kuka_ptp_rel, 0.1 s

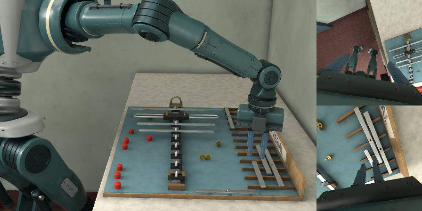R joints 54 107 -90 72 -67 62 -61, 181 -716 74, -1 1 -100, 34 -94 -1, 20. L joints 110 14 -81 101 -68 99 -90, 352 -10 337, 0 0 -100, 0 -100 0, 110. Torso joints 385. Base. Camera -775 -1076 564, 77 54 -34, 57 -82 0

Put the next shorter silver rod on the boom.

R: PTP_REL {A1 0.32, A2 -2.46, A3 -1.02, A4 -5.98, A5 1.98, A6 1.03, A7 -6.69}
